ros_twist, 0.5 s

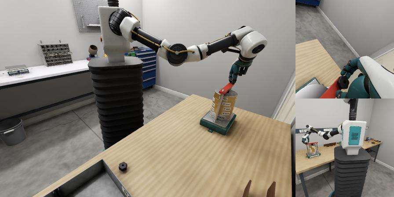R 569 -441 247, 0 0 -100, 65 76 0, 36, tips 15 22 124, 24 73 125, 6 72 125, -10 40 66, -22 39 60. Base. Camera -82 -977 484, 25 86 -45, 96 -28 0

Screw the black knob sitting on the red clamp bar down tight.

twist: {linear: {x: 0.000, y: 0.000, z: 0.000}, angular: {x: 0.00, y: 0.00, z: 0.00}}
gripper: {position: 0.014}
thumb: {thumb_x: 0.000, thumb_y: 0.021, thumb_z: -0.002}
index: {index_x: -0.002, index_y: -0.012, index_z: -0.001}
middle: {middle_x: 0.000, middle_y: -0.013, middle_z: -0.002}
ring: {ring_x: 0.000, ring_y: 0.000, ring_z: 0.000}
little: {little_x: 0.000, little_y: 0.000, little_z: 0.000}
cmd_vel: {linear: {x: 0.000, y: 0.000}, angular: {z: 0.000}}
